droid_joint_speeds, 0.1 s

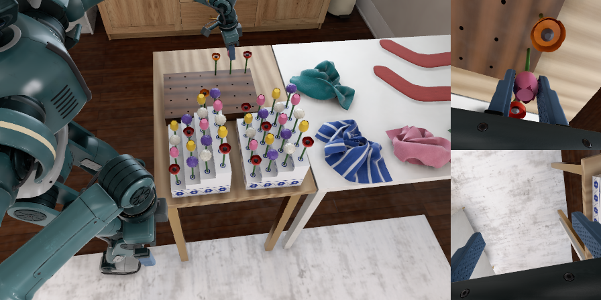R joints -7 98 26 125 -72 100 -141, 315 -363 318, 0 0 -100, 0 100 0, 110. L joints 88 49 -99 72 -91 72 -151, 578 359 146, 14 0 -99, -10 99 -1, 28. Torso joints 402. Base. Camera 418 -599 945, 9 55 -83, 99 -11 3

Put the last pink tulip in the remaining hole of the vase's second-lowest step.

[0.00, 0.01, 0.00, 0.00, 0.00, 0.00, 0.00, 0.00, 0.14, 0.02, 0.05, 0.04, 0.03, 0.17, 0.00, 0.82, 0.000, 0.000, 0.000, 0.00]
